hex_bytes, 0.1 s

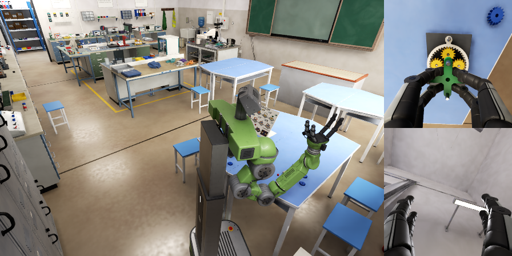R 599 470 843, -7 -99 -10, -96 9 -27, 126, tips 18 -74 147, 18 74 147, -18 74 147, -18 -74 147. L 347 1117 1638, 0 100 1, -77 0 -64, 10, tips 18 13 146, 18 -13 145, -18 -13 145, -18 13 145. Base. Camera 1233, 0 51 86, 100 0 0

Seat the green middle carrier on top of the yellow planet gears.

800800800800800800000800800800800800800800800800800800800801802872800800800FFF800800800800800800800800800800800800800800800
